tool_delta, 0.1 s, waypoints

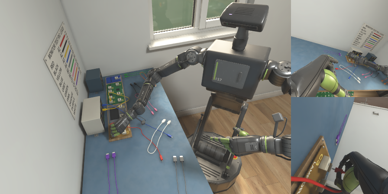R -286 844 695, -89 45 10, -14 -6 -99, 2, tips 18 34 107, 19 57 109, 6 45 63, -10 43 55, -22 42 50. L 271 610 454, -32 50 80, 93 0 37, 72, tips 15 12 123, 15 -106 124, 6 -43 75, -10 -40 66, -22 -39 60. Base. Camera 898, -6 65 76, 100 9 0

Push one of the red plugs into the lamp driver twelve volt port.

R505500503500500500498t501508496i501492495m500499501r500500500l500500500 L500500500500500500501t500500500i501500500m500500500r500500500l500500500 B500500500
